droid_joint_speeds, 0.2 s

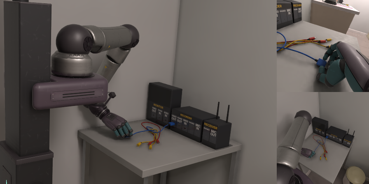R joints -26 88 31 89 88 -87 29, 428 174 5, 47 -17 -86, 4 -97 22, 8, tips 18 30 106, 17 64 108, 6 43 74, -10 40 66, -21 39 60. Torso joints 830. Base. Camera -483 -1042 556, 60 77 -22, 79 -60 7

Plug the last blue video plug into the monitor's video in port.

[0.04, 0.00, -0.04, 0.06, -0.04, 0.04, 0.04, 0.92, 0.000, 0.000, 0.000, 0.000, 0.000, 0.000, 0.000, 0.000, 0.000, 0.000, 0.000, 0.000, 0.000, 0.000, 0.000, 0.001, 0.000, 0.000, 0.00]
